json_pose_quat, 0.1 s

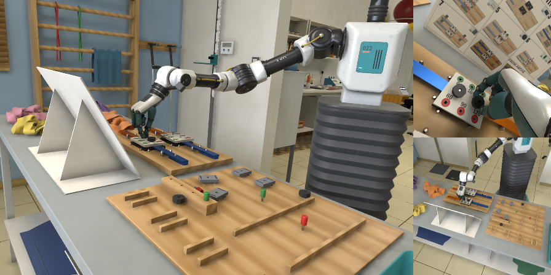R 454 -713 62, 1 0 -100, 87 -50 0, 2, tips 2 35 125, 28 58 126, 7 45 69, -10 42 62, -21 41 56. Base. Camera 1344 -165 315, -91 -32 -24, -35 93 7
{"arm": {"position": [0.454, -0.713, 0.062], "rotation": [0.000, -0.866, -0.500, -0.003], "gripper": 0.002, "thumb": [0.002, 0.035, 0.125], "index": [0.028, 0.058, 0.126], "middle": [0.007, 0.045, 0.069], "ring": [-0.010, 0.042, 0.062], "little": [-0.021, 0.041, 0.056]}, "base": [0.000, 0.000, 0.000]}

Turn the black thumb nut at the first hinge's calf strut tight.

{"arm": {"position": [0.453, -0.713, 0.061], "rotation": [0.001, -0.866, -0.500, -0.003], "gripper": 0.000, "thumb": [0.012, 0.042, 0.124], "index": [0.023, 0.049, 0.122], "middle": [0.007, 0.045, 0.068], "ring": [-0.010, 0.042, 0.061], "little": [-0.021, 0.041, 0.055]}}
